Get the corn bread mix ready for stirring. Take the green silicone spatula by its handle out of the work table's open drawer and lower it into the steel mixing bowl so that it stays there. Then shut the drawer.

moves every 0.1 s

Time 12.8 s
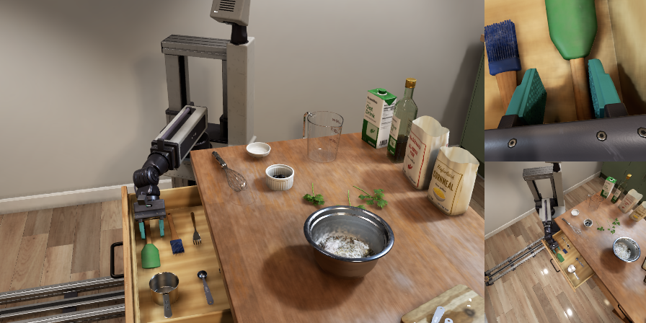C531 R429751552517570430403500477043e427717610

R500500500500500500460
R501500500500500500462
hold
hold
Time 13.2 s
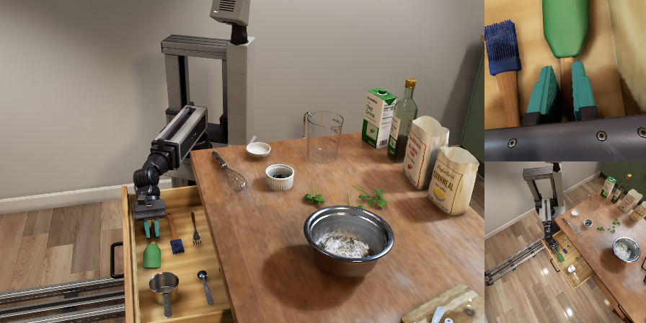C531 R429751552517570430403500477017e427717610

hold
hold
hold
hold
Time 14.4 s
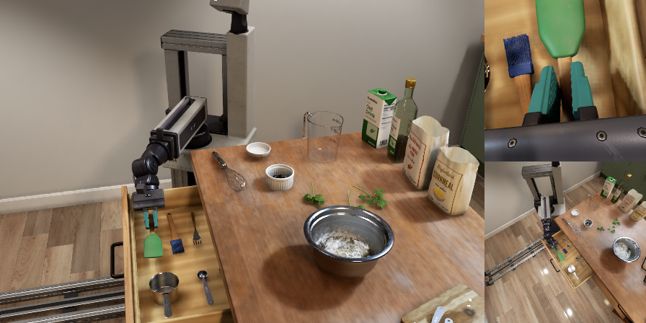C531 R429740552517569430403500477015e427707610

R500471500e500477503
R500472500e500477502
R500472500e500477501
R500473500e500477501
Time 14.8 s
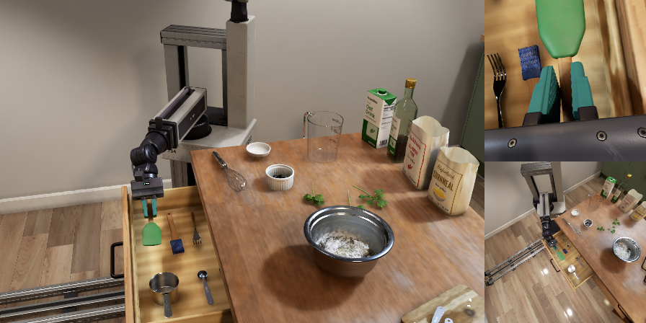C531 R429731552517568429403500477015e427697610

R500472500e500477501
R500473500e500477501
R500473500e500477501
R500473500e500477501
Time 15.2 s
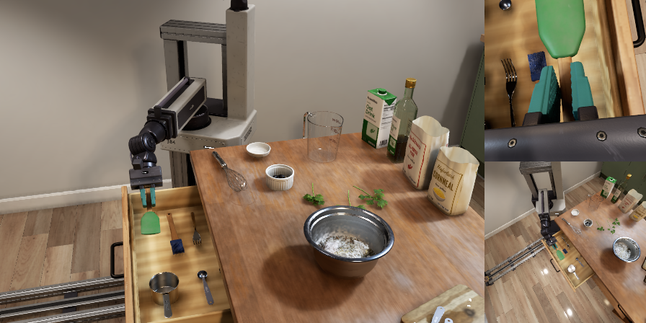C531 R429719552517568429403500477015e427687610

R500473500e500477501
R500472500e500477501
R500473500e500477501
R500473500e500477501
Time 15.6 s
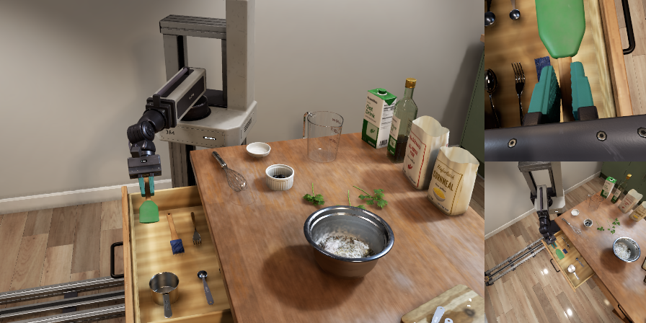C531 R429709552517568429403500477015e427677610

R500473500e500477501
R500474500e500477500
R500473500e500477501
R500474500e501477501
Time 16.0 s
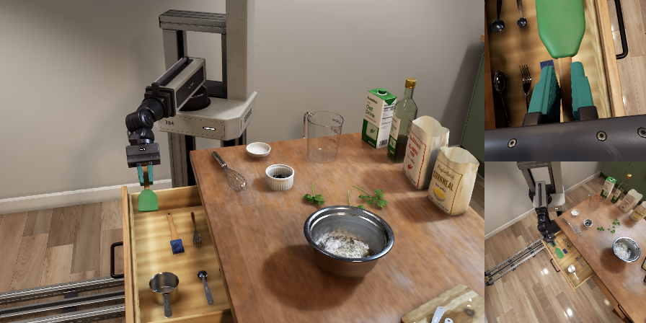C531 R429699552517568429403500477015e427667610

R500473500e500477501
R500473500e500477501
R500473500e500477501
R500473500e500477501
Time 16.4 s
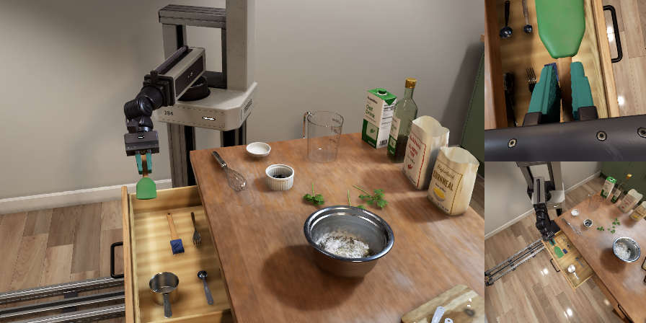C531 R429689552517568429403500477015e427657610

R500474500e501477501
R500476500e501477500
R500479500e501477498
R500484500e501482499
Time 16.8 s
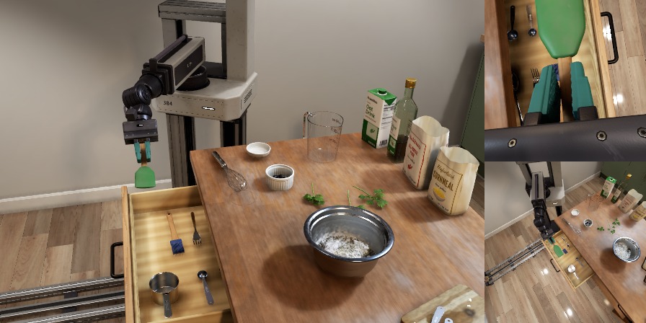C531 R429680552517570430403500477015e427647610

R500490500e501489500
R500495500e500496500
hold
hold
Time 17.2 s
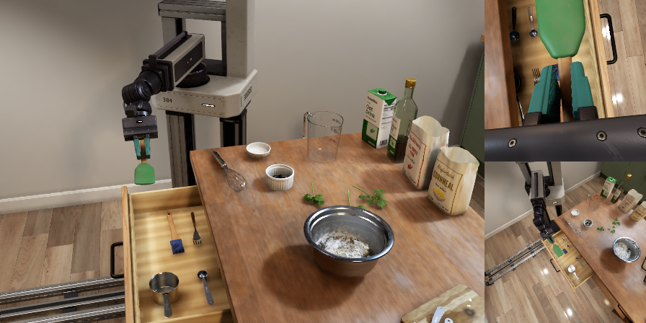C531 R429678552517570430403500477015e427644610

R502500499
R512500495500498500500
R525499490499497500500
R539498485498495500500
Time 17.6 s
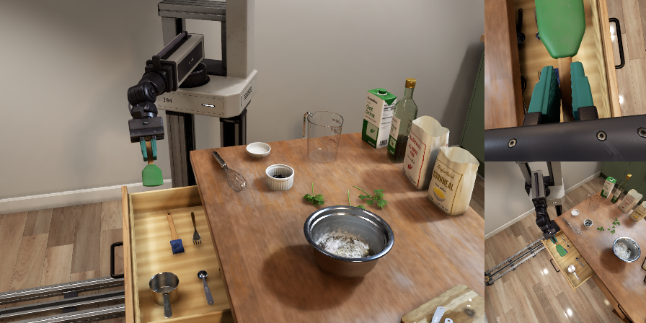C531 R436678549518569430403500474015e431644608

R548497482498493499500
R551496480497492499500
R552495479497492498500
R552495480497493498500
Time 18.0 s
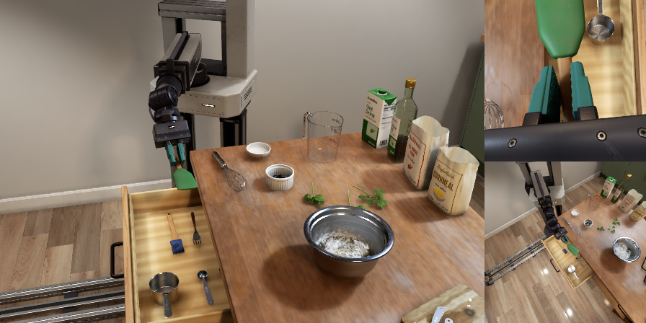C531 R455677542525567430406500465015e443644601

R552496480497493499500
R552497479498492499500
R552498479498492499500
R551499479499493499500
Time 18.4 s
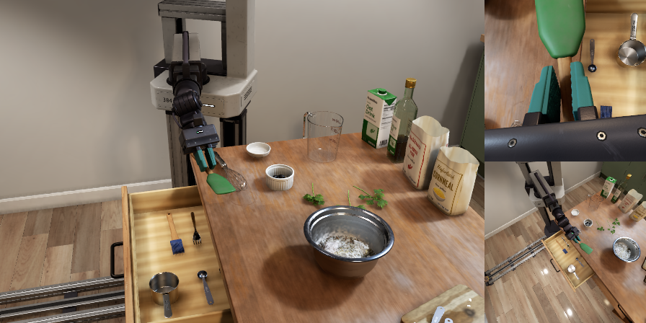C531 R479676532534565432411499455015e458644591

R551499479500493499500
R551499478500492499500
R551500478500492500500
R551501478500493500500
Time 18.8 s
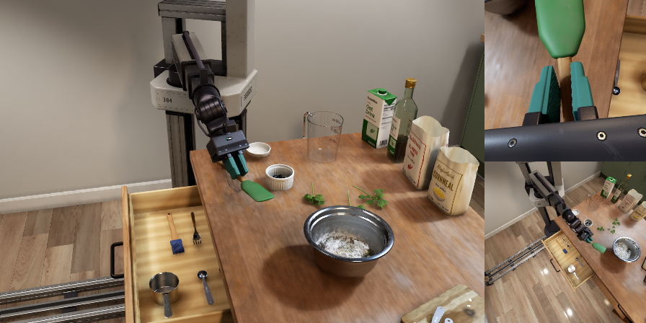C531 R498676524540565435415500447015e473644580

R550502479501493501500
R549504479503493502500
R549506478505493503500
R550508478506493504500
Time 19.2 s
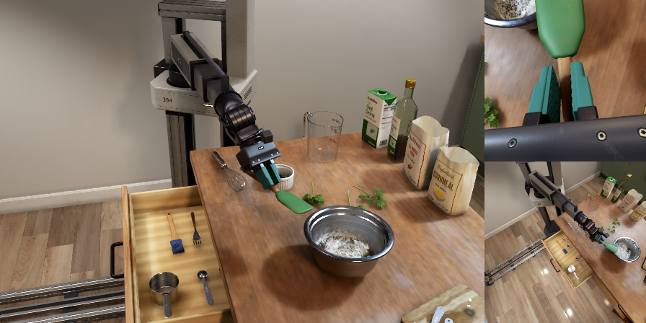C531 R522678514545569443422500438015e489644567

R549509478506493504500
R549508478505493504500
R546506479504494503500
R539504483502495502500
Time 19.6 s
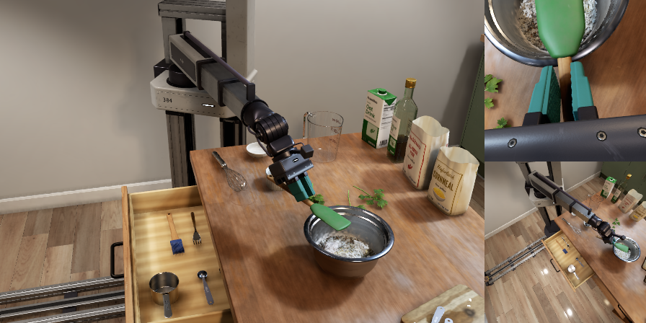C531 R542681505545576453428500431015e508644552

R529502487501496501500
R516500493
R506499498
hold
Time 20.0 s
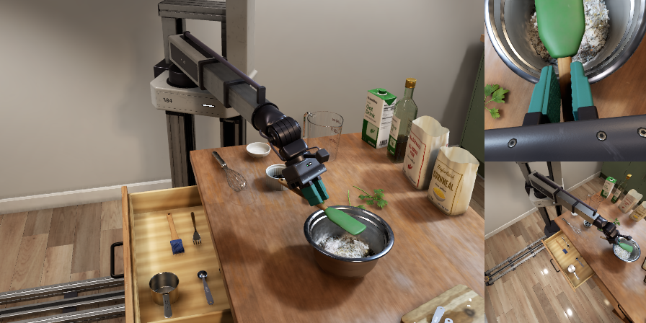C531 R548682503546576454430500429015e515645548

hold
R502505497504500503500
R505510494507500507500
R508512492509500509500
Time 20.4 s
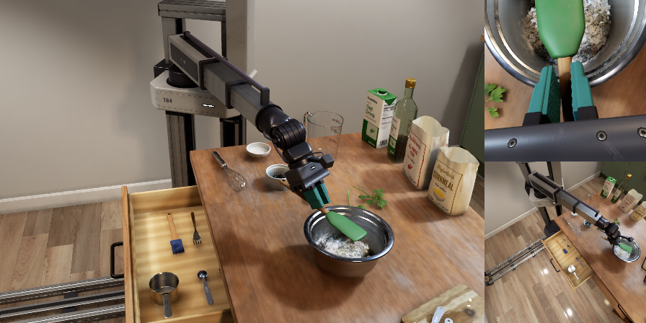C531 R549684501541582459430500429015e517645545

R508512492510500510500
R507512492510500510500
R507511493510500510500
R506509495508500509500
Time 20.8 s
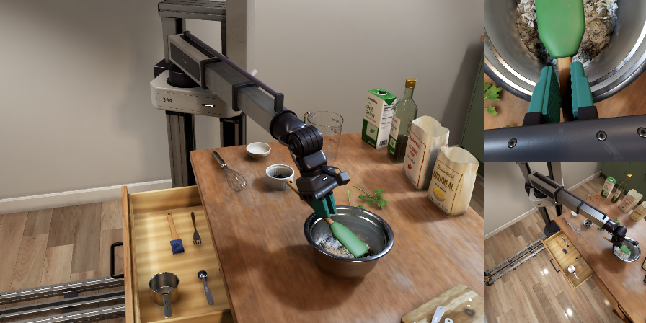C531 R552689499530591470430500429015e526644535

R504506496507500507500
R503504497505500505500
R502503498503500503500
hold
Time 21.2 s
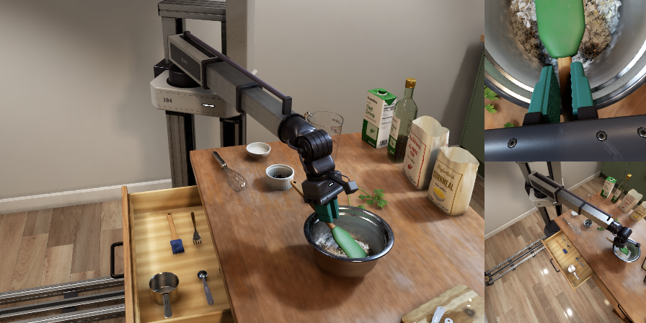C531 R554691497522595477430500429015e531644530

R500500500
hold
hold
hold
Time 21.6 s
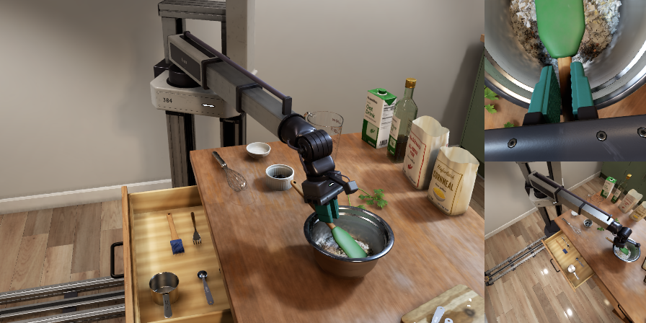C531 R554691497522595477430500429015e531645530

hold
R500500500501500500530
hold
hold
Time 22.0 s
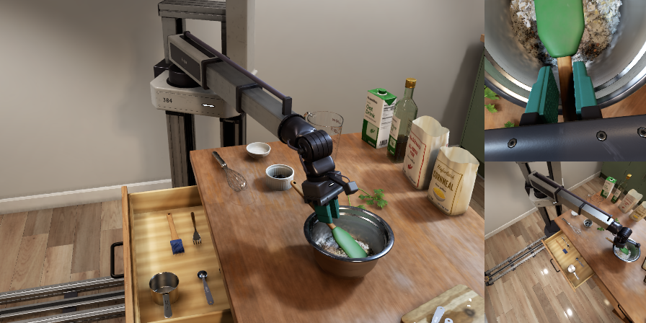C531 R554691497523595478430500429024e531645530

hold
hold
hold
hold
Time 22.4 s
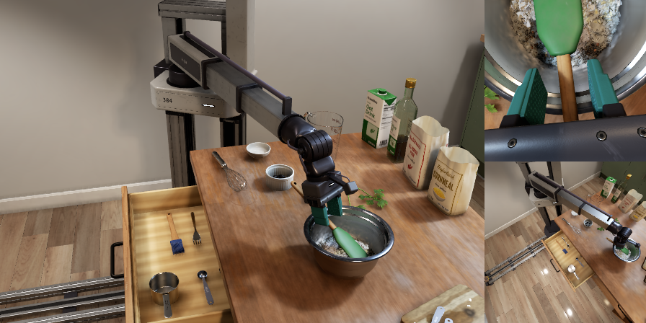C531 R554691497523595478430500429045e531645530

R500497500496500497500
R501493499491500492500
R501488499488500488500
R501485499487500486500
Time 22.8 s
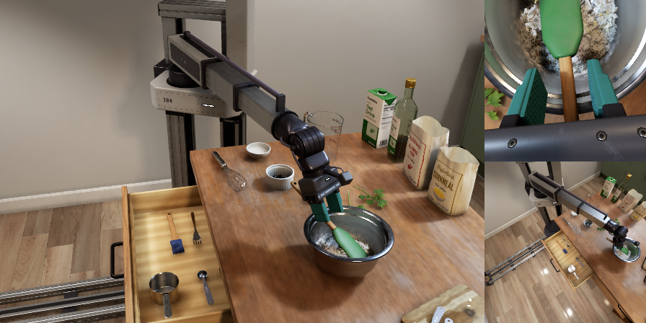C531 R554688497532590469430500429045e527645534

R501482499486500486500
R501480499485500486500
R499477500485500486500
R497476501486499486500
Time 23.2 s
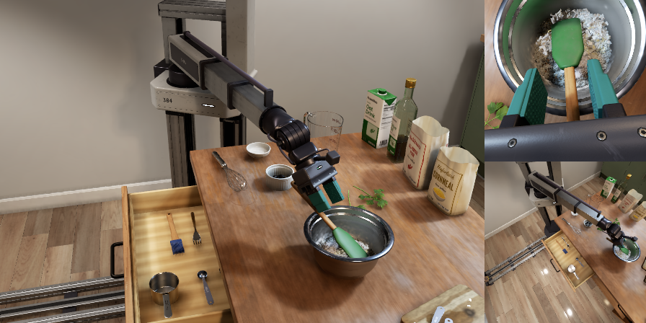C531 R554679497550571450430500429045e519645542

R493474505486498486500
R487473510486497485500
R475477517489493488500
R462485524493489492460
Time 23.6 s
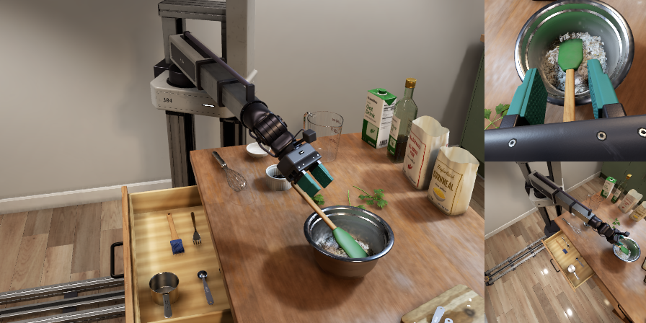C531 R548670501564553444434500425045e507645551

R455493529497487496460
R452497532499486499460
R452502532501485501460
R451507532503484504465
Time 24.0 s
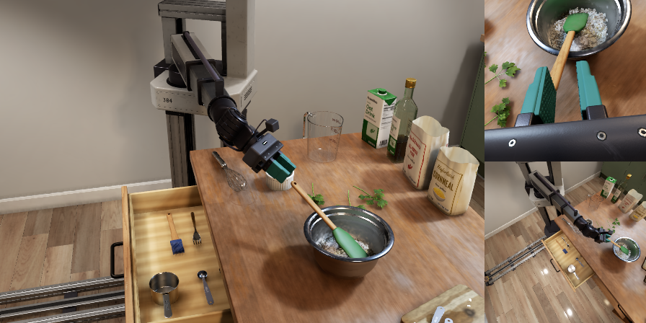C531 R526669515576550458452500412021e485645559

R451511532504484507500
R451513533504484509500
R451513533504485509500
R451513532504485509500
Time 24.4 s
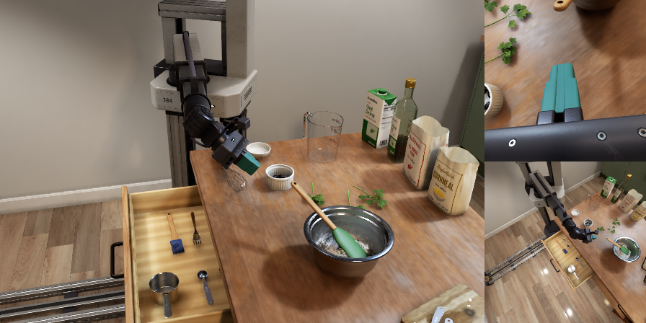C531 R506674528577560477471499404000e467645564

R456510529503486507500
R465506523502488504500
R477503515501492503500
R490502507
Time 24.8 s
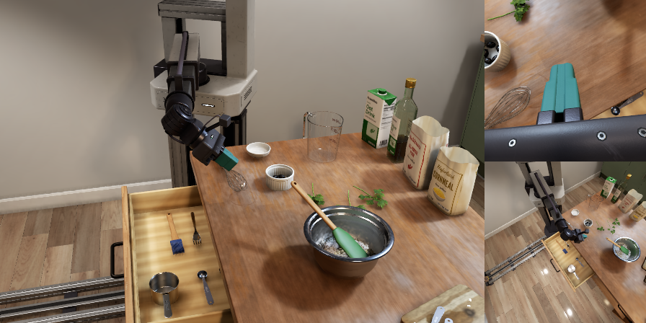C531 R493675536576564488485499401000e455644567

hold
hold
hold
hold
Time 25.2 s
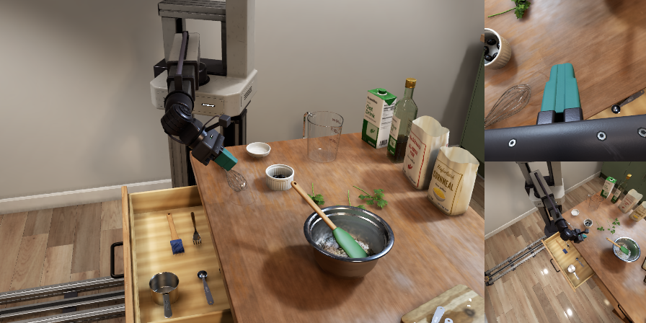C531 R493676537575565489485500401000e455644567

B501499500
B503495500
B507487500
B513478500
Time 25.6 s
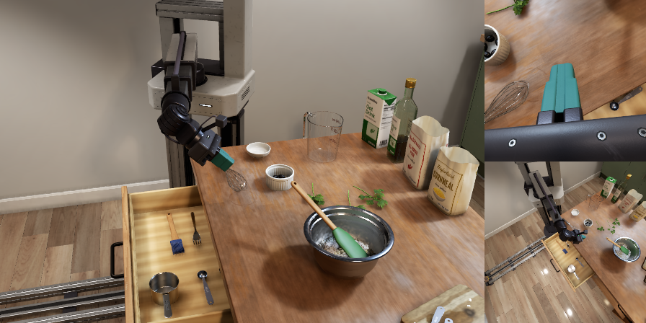C531 R491676536575565489486500401000e452644566

B518469500
B522461500
B526455500
B529450500
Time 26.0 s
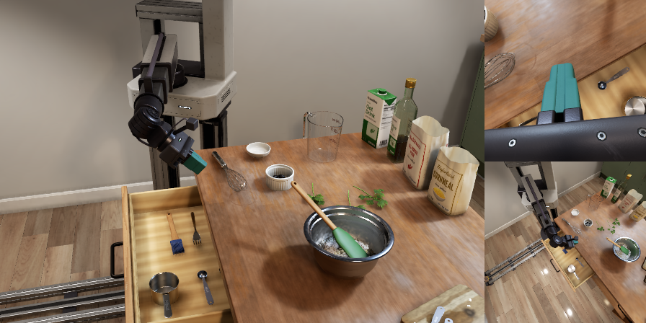C531 R473676532575565489486500401000e434644562

B531447500
B533443501
B533441501
B534440500
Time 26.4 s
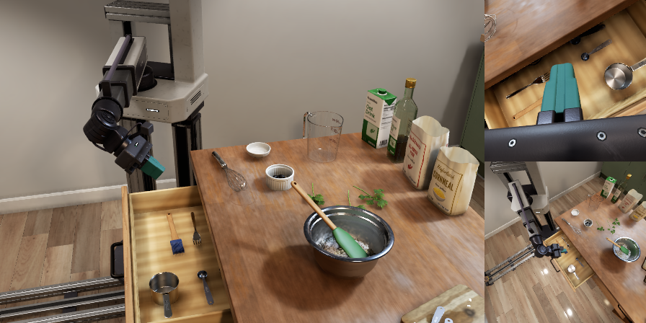C531 R442676525575565489486500401000e407644556

B534442500
B532445500
B529449500
B527453500
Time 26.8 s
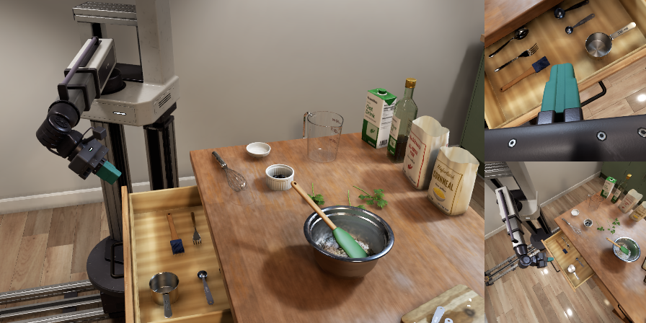C531 R415676518575565489486500401000e380644549

B524459500
B519466500
B515474500
B510483500
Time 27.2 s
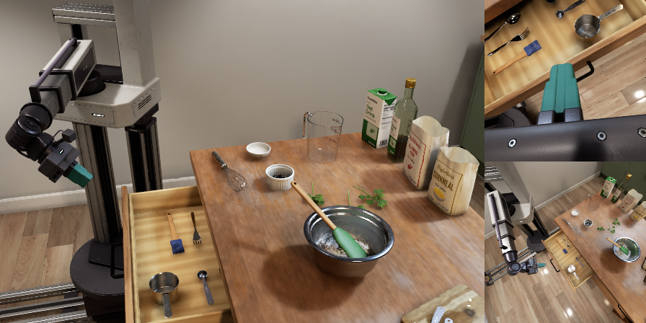C531 R400676515576565489486500401000e362644545

B505491500
hold
hold
hold
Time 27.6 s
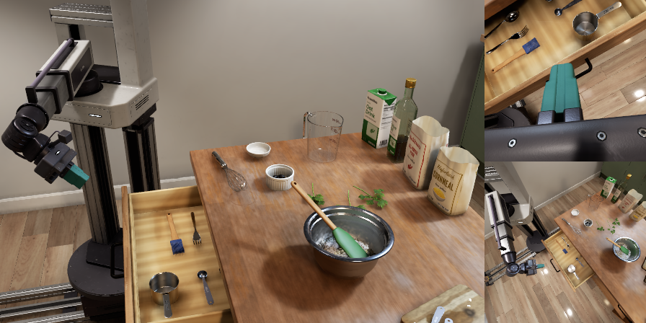C531 R399676514575565489486500401000e360644544

hold
hold
R500501500
R500505500e500505500
